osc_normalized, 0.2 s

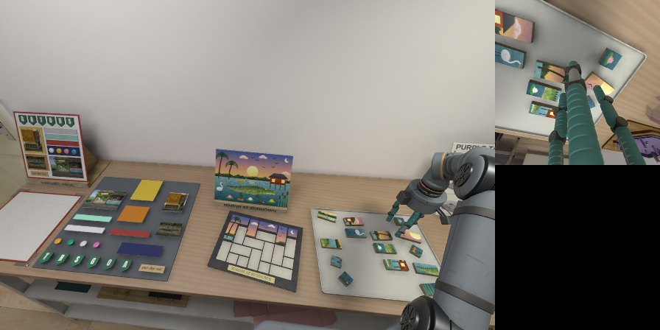R 534 -323 62, -1 1 -100, 92 -38 -1, 58. Base. Camera 23 178 777, 73 8 -67, 11 -99 0

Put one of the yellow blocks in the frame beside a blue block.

[0.019, -0.224, -0.035, 0.001, 0.011, 0.143, 0.09, 0.000, 0.000, 0.000]
